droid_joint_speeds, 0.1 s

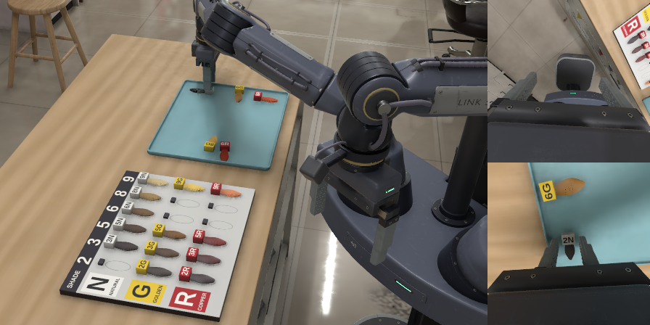R joints 51 51 -77 68 58 77 111, 91 -738 880, 0 0 -100, 73 68 0, 36. L joints -32 19 -5 77 -16 93 28, 432 108 1153, 0 0 -100, 0 -100 0, 110. Torso joints 492. Camera 952 540 1748, -49 -63 -59, -80 59 3

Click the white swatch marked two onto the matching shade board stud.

[0.04, 0.08, 0.08, 0.01, 0.05, -0.09, -0.01, 0.67, 0.00, 0.00, 0.00, 0.00, 0.00, 0.00, 0.00, 0.00, 0.000]
